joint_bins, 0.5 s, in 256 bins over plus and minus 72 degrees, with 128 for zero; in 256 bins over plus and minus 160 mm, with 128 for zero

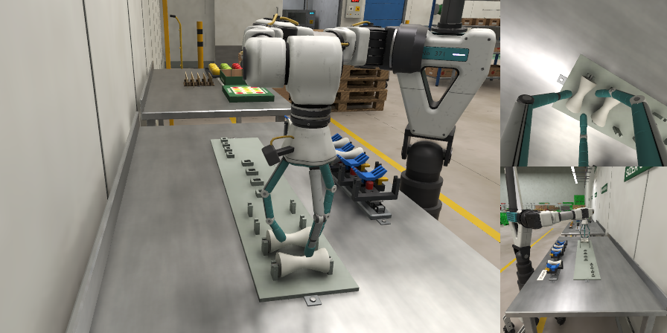R joints 100 24 -96 54 -84 89 -10, 706 -131 74, 0 1 -100, -78 -63 0, 55, tips 0 -34 200, 30 17 200, -29 16 200. Torso joints 292. Base. Camera 1272 65 438, -82 -43 -37, -47 88 2

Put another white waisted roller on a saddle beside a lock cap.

125 128 127 128 127 125 128 57 128 132 127 123 125 127 132 126 127 128 128 128 128
